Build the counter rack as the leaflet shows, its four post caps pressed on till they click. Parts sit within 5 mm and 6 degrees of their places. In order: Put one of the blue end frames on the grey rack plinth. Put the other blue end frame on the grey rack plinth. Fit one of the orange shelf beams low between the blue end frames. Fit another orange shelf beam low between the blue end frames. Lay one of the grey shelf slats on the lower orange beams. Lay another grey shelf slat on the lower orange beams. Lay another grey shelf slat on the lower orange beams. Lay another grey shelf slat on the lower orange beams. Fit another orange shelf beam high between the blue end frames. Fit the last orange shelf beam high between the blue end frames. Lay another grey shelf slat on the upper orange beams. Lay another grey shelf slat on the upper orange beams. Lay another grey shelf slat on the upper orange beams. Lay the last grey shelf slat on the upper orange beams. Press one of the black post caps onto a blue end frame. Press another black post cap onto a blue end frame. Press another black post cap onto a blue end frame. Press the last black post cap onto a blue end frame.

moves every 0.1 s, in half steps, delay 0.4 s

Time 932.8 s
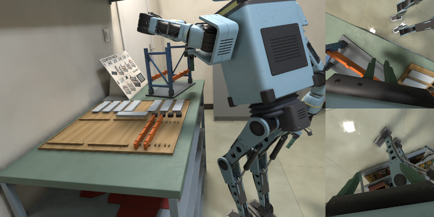C521 R683706566446584490482477404110e708588547 L539571590501600500496500400024e481497543

hold
B495504499
B487512498
B479521497
B474526497
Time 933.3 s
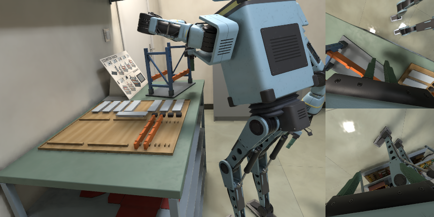C521 R684706566446584490482477404110e708588547 L539571590501600500496500400024e481497543

B473526497
B478521497
B486513498
hold
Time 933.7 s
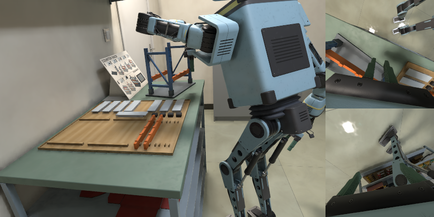C521 R681706555446584490481477405110e706588536 L536571580501600500495500400024e479497533

hold
B500500500
R502504499 L500498500
R504510492e492512491 L499496496e497506500
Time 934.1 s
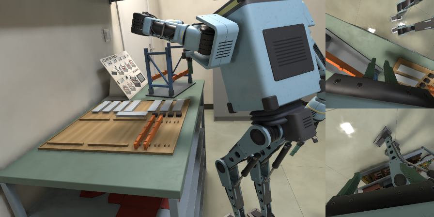C521 R678706545446584491480477405110e703588526 L534571571501600500495501400024e476497525

R502518493499500498500e490522485 Le494514499
R502526496e491530486 L501500502e493520501
R500530503e489534491 Le493520498
R500536500e489540493 Le494526499
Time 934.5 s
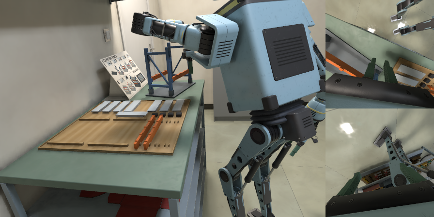C521 R679707545446584491481477405110e702589525 L534570571501600500495501400024e476497525

R498536501e489540493 Le494526499
R498536504e489540493 L500500500e496524498
R498532507e489536496 Le497522500
R498528504e489532496 Le497520500
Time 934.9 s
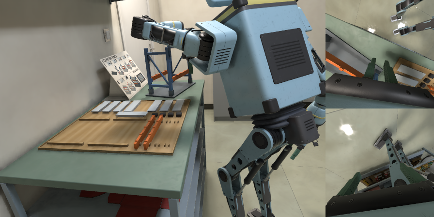C521 R679713544447584490480476405110e700594523 L534571571501600500495500400024e475501525

R498520504501500502500e489524496 L500500500e500514500
R498512504e489516496 Le500510500
R498504504e492508496
Re496502498
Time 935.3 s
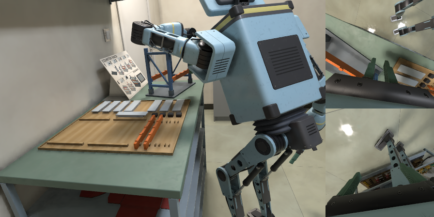C521 R679721545447584490481476405110e697604522 L534571571501600500495500400024e474507524

hold
hold
L485494473500492500530
L469486445500484500500
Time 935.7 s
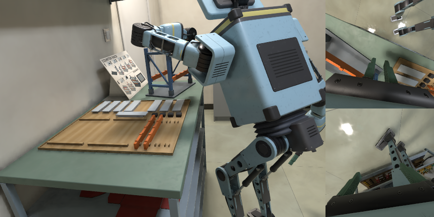C521 R678722546446584491481477405110e696607521 L534570571501600500495500400024e474508524

R502500499502500499500 L454480426500478500500
L440478422500474500500e464506395
L426480427498474501500e465518383
L415484438497474500500e471534384
L406488453499474498500e480544392
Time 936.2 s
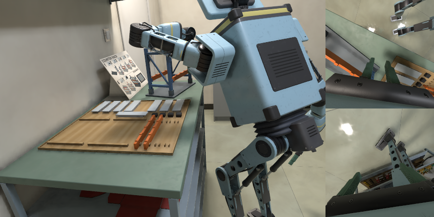C521 R678723546446584491481477405110e696606521 L530569563501600500503500400045e468509513

L400490464500474500500e489542400
L395492478498474501500
L392496489498472501500
L391498497498472501500
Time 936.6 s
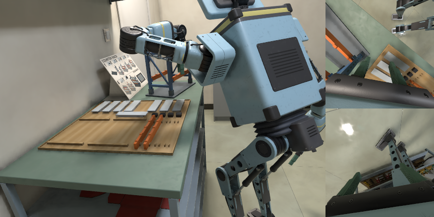C521 R679723546446584491481477405110e696606521 L516565550501600500520500402054e463513494

L389500501498474501500
L389500504500474503500
L389500504500472503500
L389500504498472501500
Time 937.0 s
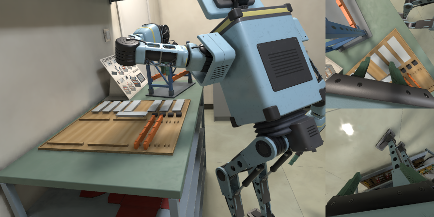C521 R679723546446584491481477405110e696606521 L491563544502600501542500409054e462524473

L389500504498474501500e500498503
L390500506500474503500e499492508
L389500504500472503500e499492514
L389500504500474503500
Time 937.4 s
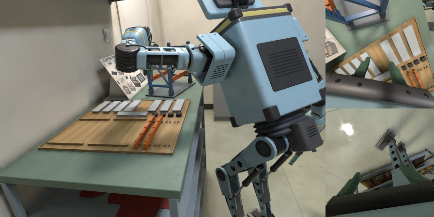C521 R679723546446584491481477405110e696606521 L470563544501600500557500418054e462527470

L389500504500474503500
L390504506501472502500
L390510506501472502500
L392520504500474503500
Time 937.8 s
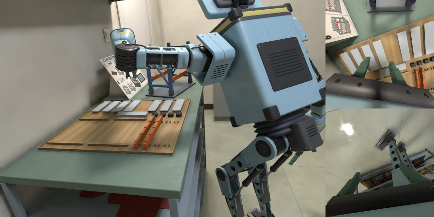C521 R679723546446584491481477405110e696606521 L444563544502600500574499433054e462525473

L397532505500474503500
L407552504500474503500
L423570504500474503500
L447588502500474503500e502526546
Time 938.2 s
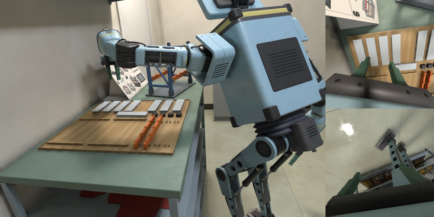C521 R679723546446584491481477405110e696606521 L420565545502600500586499450054e461524484

L470598502500474503500e499532527
L486588502500482503500
L496570501
L498538501501498502500
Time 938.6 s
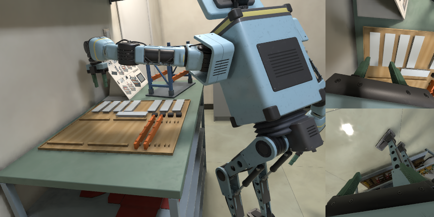C521 R679723546446584491481477405110e696606521 L404575545502600500594498465054e460526495

hold
hold
L500508500
L499518498
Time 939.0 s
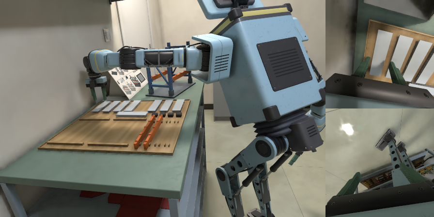C521 R679723546446584491481477405110e695606521 L400593545501600500597499478054e460532499

L499522498
L500522500
L500522500
L500522500
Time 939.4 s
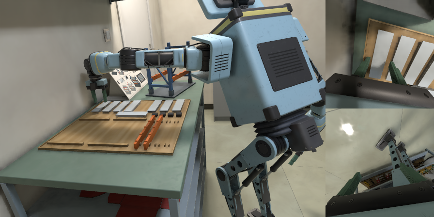C521 R679723546446584491481477405110e696606521 L400596545500600500598500478054e460534498

L498520501
L500518500
hold
L500502500
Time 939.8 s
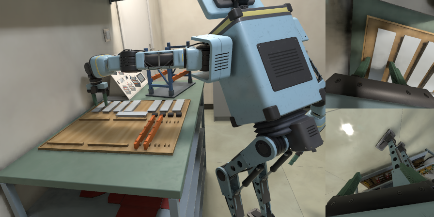C521 R679723546446584491481477405110e696606521 L399601545500600500598500478054e460536499

hold
L501500502497500500460
L501500502497500500460
L500500500500500500460
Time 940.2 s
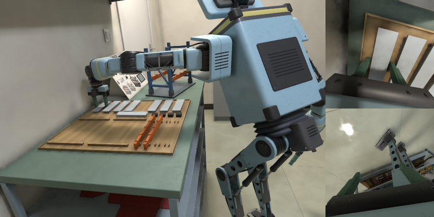C521 R679723546446584491481477405110e695606521 L399604545500600500598500478054e460537499

L499500498500500500490
L499500498500500500490
L500500500500500500490
hold
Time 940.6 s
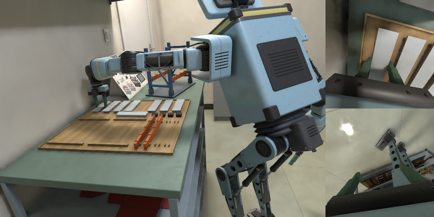C521 R679723546446584491481477405110e696606521 L400604545500600499598499478044e460537500

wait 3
L500474500
L503446500500498500500
L508420501500486500500
L518408500500476500500
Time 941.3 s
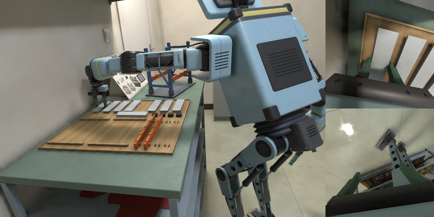C521 R679723546446584491481477405110e695606521 L399604545500600499598499478043e460537500

L541406502500470500500
L561414504500468500500
L576424504500466500500e502470446
L588432505499466498500
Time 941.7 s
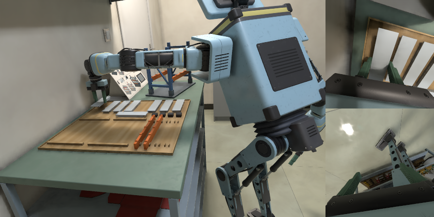C521 R679723546446584491481477405110e696606521 L401591545500600500599500485043e460531496

L595440507499468498500
L596448509500468497500
L582460507500472497500
L564472504499478498500
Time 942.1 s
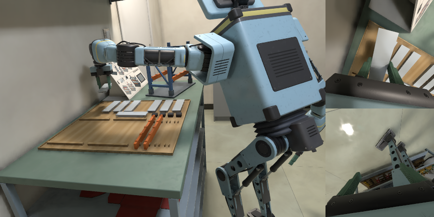C521 R679723546446584491480477405110e696606521 L414573546499600500600501509043e460524484

L537486503499488498500
L513494503
hold
hold
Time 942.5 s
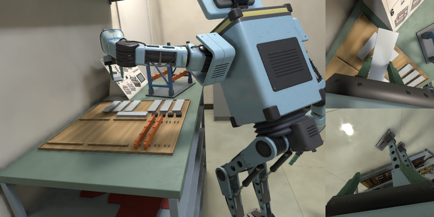C521 R679723546446584491481477405110e696606521 L431563548500600500596500529043e461523479

L500502500
R498496501 Le500494500
R497488503e493492498 L500502500e502484499
R498480504e489484496 Le503478497
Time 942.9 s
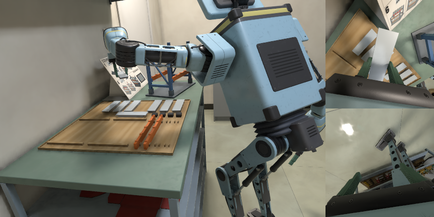C521 R679723546446584491481477405110e696606521 L436561548500600500594500534043e461523478

R498472504501500502500e492476496 L498504501e502476496
R498466504e492470496 L500504500e502470496
R498464501e493468495 Le503466497
R500464500e495466497 Le503466497
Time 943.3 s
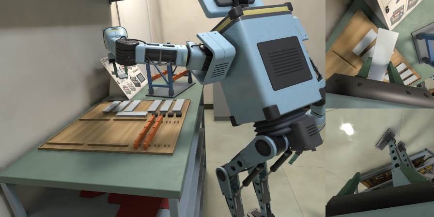C521 R678721546446584491481477405110e695605521 L436561548500600500594500534043e461522478

R502466499e495468497 L500500500e504466499
R500470497e493472495 L500498500e504468499
R501478494e493478495 L500498500e503476500
R503484495499500498500e495486497 L500498500e502484499
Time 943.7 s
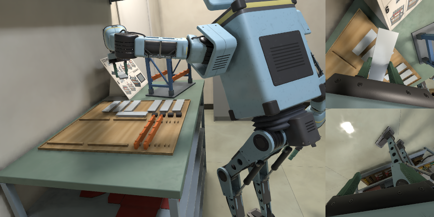C521 R678713547446583492481478404110e694599520 L436561548500600500594500534043e462515477

R503492495e496494495
R502498496
hold
R500500503
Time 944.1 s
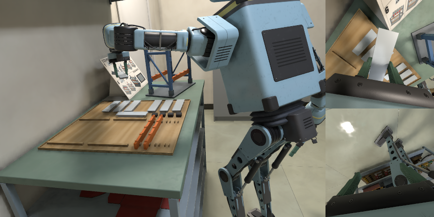C521 R678707546446584491481478405110e692593519 L436561548500600500594500534043e463508477

hold
hold
B505496500
B514488500
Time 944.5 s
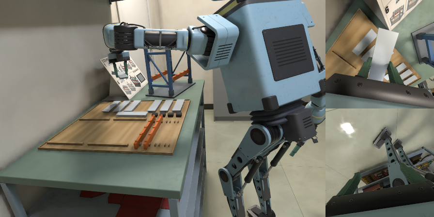C521 R678707546446584491480477405110e692592518 L436561548500600500594500534043e463508477

B522479500
B527474500
B528474501
B524478501
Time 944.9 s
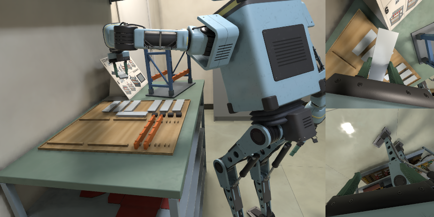C521 R679707547446584491480478405110e692592519 L436561549500600500594500534043e463508478

B515486500
L498500494
hold
hold
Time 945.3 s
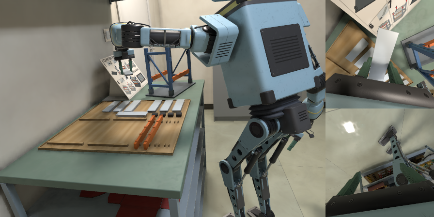C521 R684707565446584491481477405110e697592537 L441561567500600499594500534043e468508495

hold
hold
hold
hold
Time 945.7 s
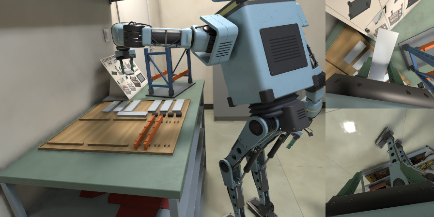C521 R684707565446584491481477405110e697592538 L441561567500600500594500534043e468508497

L498466501501496502500
L496432511505490503500
L490414529512486511500
L483420548515484518500
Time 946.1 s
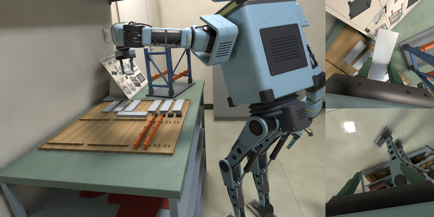C521 R684707566446584491481477405110e697592538 L442561568500600500594500534043e468508497

L471446574519484520500
L465480595523486518500e503478557
L472514604515486506500e507486577
L487532602509484495500e510494596
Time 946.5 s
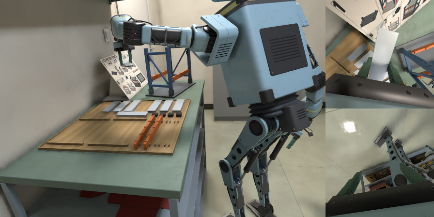C521 R684707566446584491481477405110e697592538 L439545574492599507590504543043e469503499

L517544595504484489500
L548542585501484486500
L576540569501486486500
L593532552501486489500
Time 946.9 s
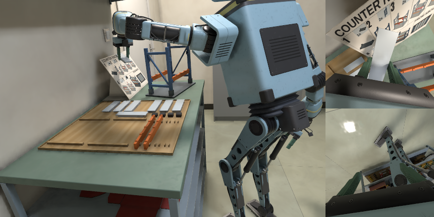C521 R684707566446584491481477405110e697593538 L433546595486598516584503554043e470500516

L603526536501484489500
L608524527501484489500
L609522521501484489500e505494512
L608520520498484488500e508490516
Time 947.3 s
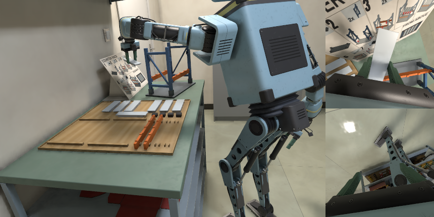C521 R684707566446584491481477405110e697592538 L445553610493598516578495562043e473502527

L609518518498484488500
L612522519495484488500
L610518520495484488500
L609520518494484490500
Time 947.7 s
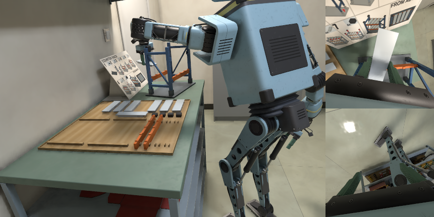C521 R684707566446584491481477405110e697592538 L469558616498599516569489571043e474502530

L608520517496484493500
L602522519498484494500e526492543
L578530521499488496500
L548536520
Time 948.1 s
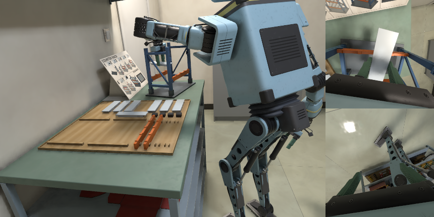C521 R684707566446584491481477405110e697593538 L496563621506599513558486581043e478501539

L520526512
L507508505
hold
hold
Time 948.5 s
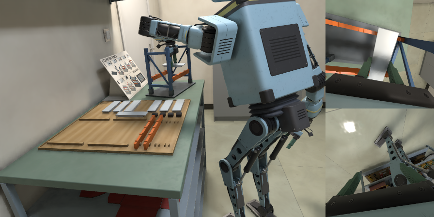C521 R684707566446584491481477405110e697593538 L513570625507599512550486585043e483502548

L501502504
L505506509
L507508512
L507508512
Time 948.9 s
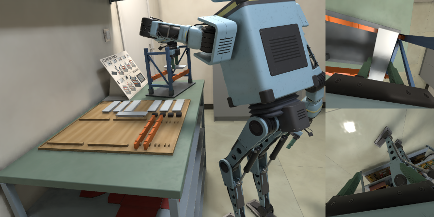C521 R684707566446584491481477405110e697593538 L514571626507599512550486585043e483502549

L505508512
L505508512
L504510507
L503514503
